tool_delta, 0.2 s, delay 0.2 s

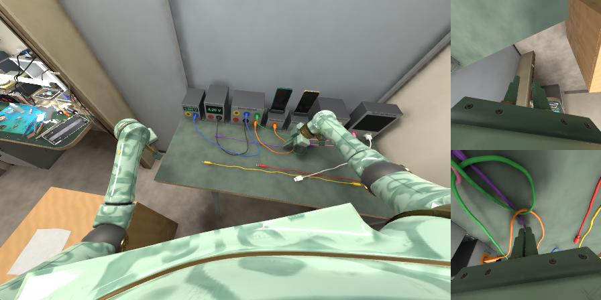R 307 625 441, -40 91 10, -22 1 -98, 2. L -343 529 366, -32 87 38, -75 1 -66, 26. Base. Head -11 57. Camera 654, 0 84 55, 100 0 0

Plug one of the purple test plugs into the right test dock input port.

R567533470505500511498 L500500500 B500500501
